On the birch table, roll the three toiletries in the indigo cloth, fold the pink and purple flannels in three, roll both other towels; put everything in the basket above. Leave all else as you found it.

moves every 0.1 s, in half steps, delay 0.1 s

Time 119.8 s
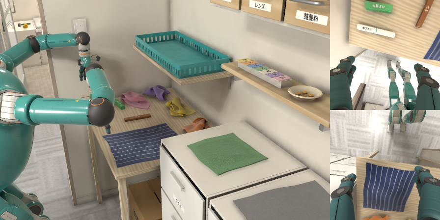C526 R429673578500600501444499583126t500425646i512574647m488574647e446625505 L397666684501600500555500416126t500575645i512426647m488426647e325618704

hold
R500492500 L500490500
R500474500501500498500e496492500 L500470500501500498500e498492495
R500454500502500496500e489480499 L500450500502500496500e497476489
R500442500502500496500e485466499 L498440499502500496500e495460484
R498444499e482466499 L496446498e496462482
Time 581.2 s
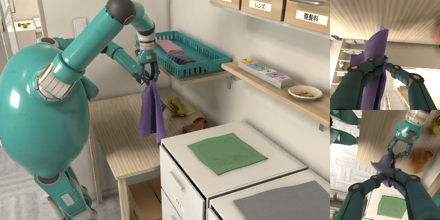C526 R482635599501600497574501567000t500494643i512506645m488508646e465549532 L490680608532553421593500537000t500507642i512493644m488492644e419619698

hold
hold
Lm500508497
L498500499t500491496
hold
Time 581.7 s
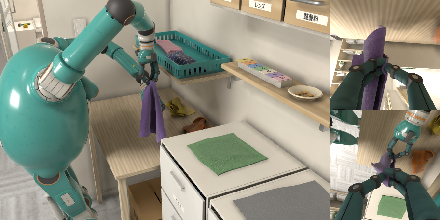C526 R482635599501600497574501567000t500494643i512506645m488508646e465549532 L490680607532553421593500537000t500507642i512494644m488492644e419619699

hold
hold
Li500507498
Lm500509497
hold
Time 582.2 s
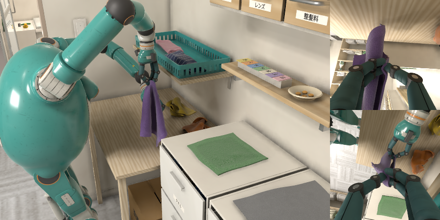C526 R482635599501600497574501567000t500494643i512506645m488508646e465549532 L490680607532553421593500537000t500506643i512494644m488492645e419619699

Li500507497
Lt500490495
Li500507497
hold
Lm500509496
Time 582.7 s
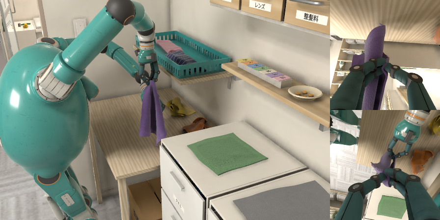C526 R482635599501600497574501567000t500494643i512506645m488508646e465549532 L490680607532553421593500537000t500507643i512494645m488493645e419619699

hold
hold
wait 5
R498500499500484500500 L496500503505500503500
R497500496500470500500 L495498506510500502500
R496500494501464498500 L490494511510500502500
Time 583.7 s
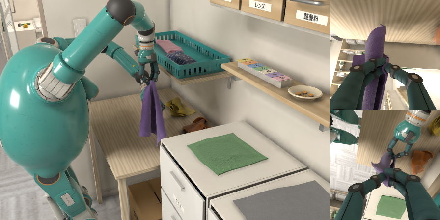C526 R482635598501600497568501573000t500494643i512506645m488508646e466549531 L489680608531555423593500538000t500507643i512494645m488493645e420615698

R494502495501464498500 L483494516509500504500
R492502494501464498500e502502487 L478494523509498504500
R492500494501464498500e498498486 L476492526511500505500
R493500492501464498500 L475490526511500505500
R491502491501464498500 L475492526509500504500
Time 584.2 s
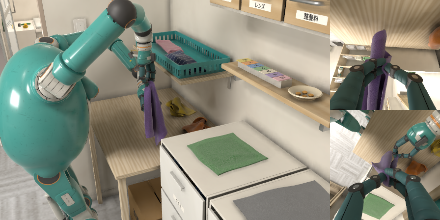C526 R480635597504600499539499592000t500494643i512506645m488508646e467550527 L484678614529563428592500538000t500507643i512494644m488493645e418604700

R490502493501464498500 L477492525510500502500
R492502494501464498500 L478492523512500503500
R492502494500464500500 L479490521511500505500
R494502495502464501500e502504487 L481490517509500504500
R494504495503464499500 L481490517509500504500
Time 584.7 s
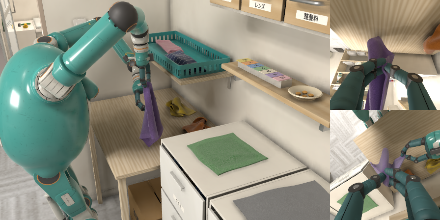C526 R477636595505600501505498600000t500494643i512506645m488508646e468553523 L478676620528571435592500539000t500507643i512494644m488493645e415593701

R493504497501464498500 L481488517509502504500
R493506497501464498500 L480490519511502505500
R493506497503464499500 L481488517511500505500e494454488
R494508495503464499500 L482486516509500504500e493454488
R495508496501464498500 L480486515509500504500e491462491
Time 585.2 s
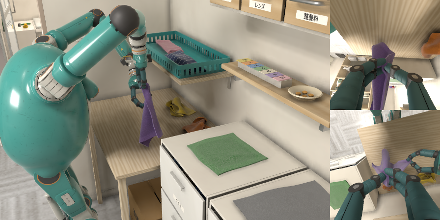C526 R476637594505600505470497595000t500494643i512506645m488507646e470555519 L472673625524578442592500538000t500507643i512494644m488493645e413582699

R495506497501464498500 L481486517509500504500
R493508497501464498500t500511495 L481488517509500504500
R493508497503464499500 L482486516512500503500
R495508497502464501500e504508491 L481486513511500505500
R494508499501466498500 L481486513509500504500
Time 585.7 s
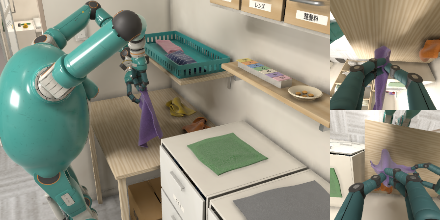C526 R474640593504600508439496579000t500495643i512506645m488508646e472558516 L466669630522584449592499539000t500507643i512494644m488493645e410572696

R493510501501466498500 L480486515509500504500
R493510501501464498500m500489495 L482484516509500504500
R494510499501464498500 L482484514511502505500
R494510499503464499500 L481484511511502505500
R493512501502464501500e505510498 L481482511509500504500
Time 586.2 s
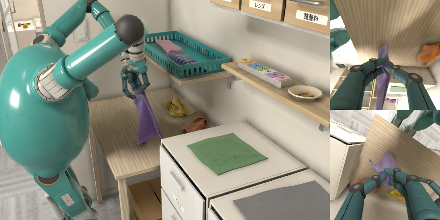C526 R472642593503599510416497554000t500495643i512506645m488508646e474562515 L461665634518589457592500538000t500507643i512494644m488493645e406564693

R493512501500464500500 L481482511509500504500
R492510503501464498500 L481484511510500502500
R492514503503464499500 L480484510509500504500
R492514503503464499500 L480480510511500505500
R491514505501464498500 L479478512511500505500e479486501
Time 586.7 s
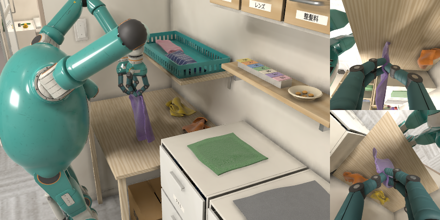C526 R470645594500599512403497525000t500495643i512506645m488508646e476564515 L456661637515592464592500538000t500507643i512495644m488493645e402557691

R488516506501464498500e506508510 L477476511509500504500e474492512
R489518508501464498500e506508510 L477478511509500504500e477492511
R489514508501464498500e508510511 L480476510510500502500e477492507
R490514506503464499500e509512509 L480480508509500504500e480496504
R493514506503464499500 L484484506511500505500e488494503
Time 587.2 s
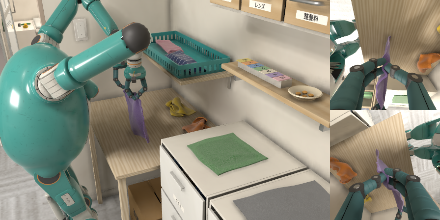C526 R467650595497599512401498487000t500495643i512506645m488507646e478568518 L449654641511596474592500539000t500507643i512495644m488493645e395554693

R496508505501464498500 L489486504511500505500e495492496
R496504503501468498500 L494492504509500504500e501494494
R497504501500480500500 L497498501
hold
R500502500 L500502500
